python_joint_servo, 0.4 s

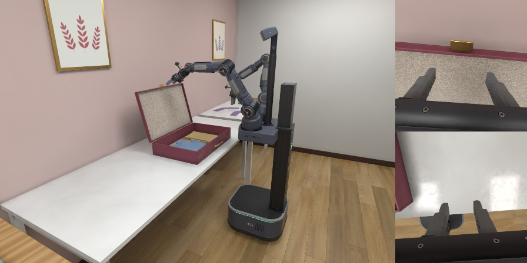R joints -13 5 -14 120 -24 52 12, 366 -256 1052, 9 0 -100, 0 -100 0, 38. L joints -1 26 5 67 -33 33 13, 705 266 1285, 84 0 -55, 0 -100 0, 80. Torso joints 573. Base. Camera -432 1855 1501, 47 -83 -31, -87 -49 -2
right.servo_j([-0.233, 0.085, -0.248, 2.090, -0.414, 0.916, 0.217])
right.gripper.move(0.038)
left.servo_j([-0.024, 0.448, 0.091, 1.177, -0.571, 0.576, 0.223])
left.gripper.move(0.080)
torso.move(0.573)
base.move(0.000, 0.000, 0.000)

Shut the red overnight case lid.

left.servo_j([-0.011, 0.556, 0.097, 1.039, -0.570, 0.510, 0.194])
